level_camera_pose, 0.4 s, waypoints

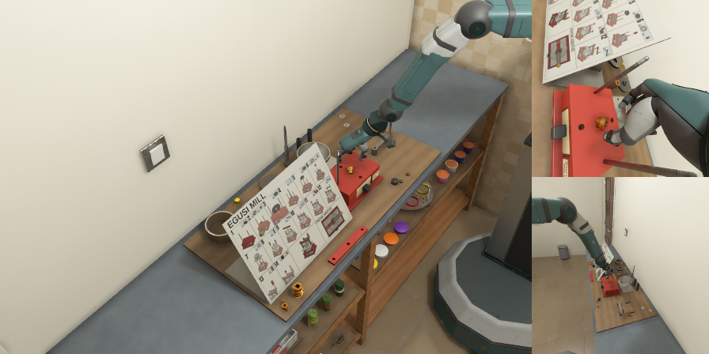R 187 1230 1278, 0 99 14, -100 0 -3, 35, tips 15 12 124, 15 81 125, 6 44 74. Base. Camera 1378, -6 71 70, 100 8 0
R547808570500599514400500497035t500500500i500500500m500500500 B500500500

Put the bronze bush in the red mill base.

R546819571499599514400499498035m500500499
